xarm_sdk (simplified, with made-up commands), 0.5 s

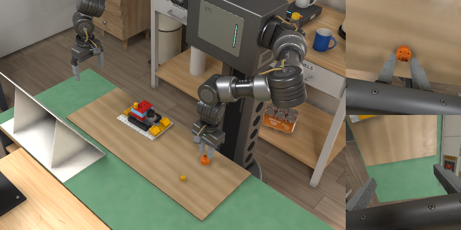R 560 -290 190, 0 0 -100, 100 9 0, 110. L 462 246 62, 0 0 -100, 0 -100 0, 29. Base. Camera 1321 879 1172, -55 -51 -66, -70 71 3
right.set_servo_cartesian([560.3, -290.0, 189.7, 179.9, -0.1, 95.3])
right.set_gripper_position(850)
left.set_servo_cartesian([462.4, 246.2, 61.5, 179.9, 0.2, -0.1])
left.set_gripper_position(226)
base.move(0.0, 0.0, 0.0)

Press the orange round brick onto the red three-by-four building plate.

right.set_servo_cartesian([560.2, -290.3, 189.7, 179.8, -0.1, 95.3])
left.set_servo_cartesian([463.0, 245.1, 42.9, 179.9, 0.1, -0.2])
